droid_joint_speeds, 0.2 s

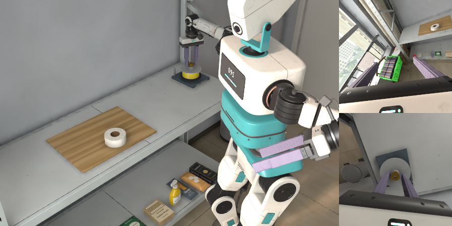R joints -57 55 76 55 -113 91 -164, 16 -792 847, 0 0 -100, 99 10 0, 43. L joints 95 137 -59 116 -40 74 -63, 274 472 1226, 79 -35 -50, -57 -73 -39, 128. Torso joints 376. Base. Camera 727 1168 1904, -24 -80 -56, -96 29 0

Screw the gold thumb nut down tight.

[0.00, 0.00, 0.00, 0.00, 0.00, 0.00, 0.01, 0.79, 0.00, 0.00, 0.00, 0.00, 0.00, 0.00, 0.00, 0.00, 0.000, 0.000, 0.000, 0.00]
